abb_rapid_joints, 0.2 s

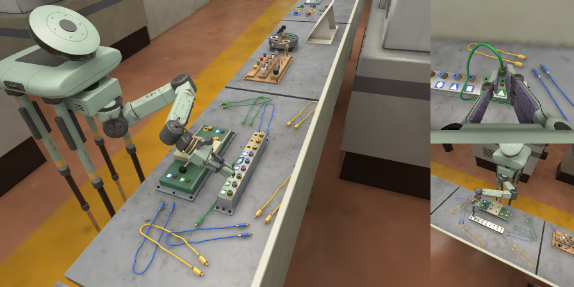R joints -44 108 82 115 123 83 -82, 832 -89 139, 79 13 -60, 13 -99 -4, 13. Torso joints 591. Base. Camera 1181 -772 893, -38 67 -63, 90 43 -9
MoveAbsJ [-44.0,108.1,81.6,114.5,122.5,82.7,-81.9], vmax, fine, tool0;
g_MoveTo 12.6;
Set_torso [591.3];
Set_base [0.0,0.0,0.0];

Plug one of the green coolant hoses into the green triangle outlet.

MoveAbsJ [-44.1,108.1,81.5,114.4,122.4,82.7,-81.9], vmax, fine, tool0;
g_MoveTo 0.0;
